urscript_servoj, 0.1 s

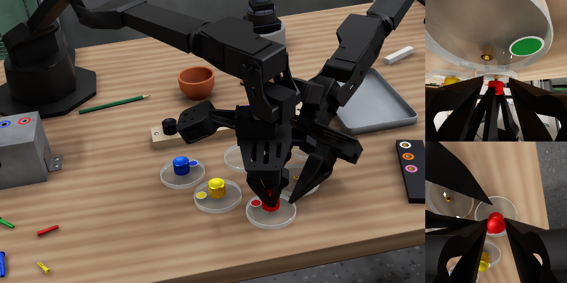R joints 37 55 37 0 88 143, 526 -126 754, 0 -1 -100, 96 -29 0, 24. L joints 52 56 56 -6 14 6, 509 -103 742, 52 -63 -57, 77 64 0, 36. Camera 1090 -263 1258, -81 10 -57, 18 98 -9
servoj([0.6375, 0.9675, 0.6412, -0.0017, 1.5397, 2.5025]) # right
rq_move(164) # right
servoj([0.9127, 0.9717, 0.9699, -0.0960, 0.2427, 0.1118]) # left
rq_move(116) # left

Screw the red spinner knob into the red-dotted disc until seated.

servoj([0.6376, 0.9675, 0.6412, 0.0002, 1.5391, 2.8541]) # right
rq_move(183) # right
